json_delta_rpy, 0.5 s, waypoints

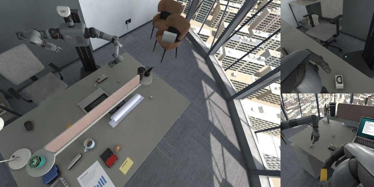R 372 -121 380, -57 24 -79, 56 82 -15, 11, tips 17 27 123, 25 65 125, 6 45 64, -14 43 57. L 359 414 62, -44 -1 -90, -23 97 10, 29, tips 17 -15 123, 26 -77 125, 6 -44 75, -13 -41 66. Base. Camera 1590 454 1358, -48 18 -86, 19 98 10

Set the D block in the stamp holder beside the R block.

{"right": {"position": {"x": 0.0, "y": 0.0, "z": 0.2}, "grip": 0.00, "thumb": {"thumb_x": 3.1, "thumb_y": 16.0, "thumb_z": -4.5}, "index": {"index_x": -1.0, "index_y": -15.9, "index_z": -5.0}, "middle": {"middle_x": 0.0, "middle_y": 0.0, "middle_z": -0.1}, "ring": {"ring_x": 0.1, "ring_y": 0.1, "ring_z": 0.0}}, "left": {"position": {"x": -2.4, "y": -1.6, "z": -3.6}, "rotation": {"roll": 0.0, "pitch": 0.0, "yaw": -0.2}, "grip": 0.26, "thumb": {"thumb_x": 0.0, "thumb_y": -3.0, "thumb_z": 0.0}, "index": {"index_x": 0.0, "index_y": 3.0, "index_z": 0.0}, "middle": {"middle_x": 0.0, "middle_y": 0.3, "middle_z": -0.3}, "ring": {"ring_x": -0.2, "ring_y": 0.0, "ring_z": 0.1}}, "base": {"forward": 0.2, "left": 0.0, "turn_left": 0.0}}
